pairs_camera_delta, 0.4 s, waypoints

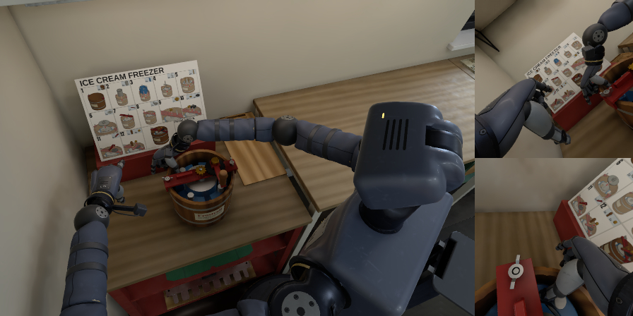R -256 61 1110, 1 82 57, -94 -19 29, 66, tips 15 -7 123, 15 104 124, 6 44 74, -10 40 66, -21 39 60. L -338 68 900, -10 15 98, 5 99 -14, 69, tips 15 10 123, 15 -104 124, 6 -44 74, -9 -40 66, -21 -39 60. Base. Camera 1063, 6 -62 -78

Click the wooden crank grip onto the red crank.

R: position x=-1 y=+1 z=-1 rotation rx=+0.1 ry=-0.2 rz=+0.4 grip=-1 thumb thumb_x=+1 thumb_y=+1 thumb_z=+0 index index_x=+0 index_y=+0 index_z=+0 middle middle_x=+0 middle_y=+0 middle_z=+0 ring ring_x=+0 ring_y=+0 ring_z=-1 little little_x=+0 little_y=+0 little_z=+0 | L: position x=+0 y=+0 z=+0 grip=+1 thumb thumb_x=+0 thumb_y=+0 thumb_z=+0 index index_x=+0 index_y=+1 index_z=+1 middle middle_x=+0 middle_y=+0 middle_z=+1 ring ring_x=+0 ring_y=+0 ring_z=+0 little little_x=+0 little_y=+0 little_z=+0 | base forward=+0 left=+0 turn_left=+0.0
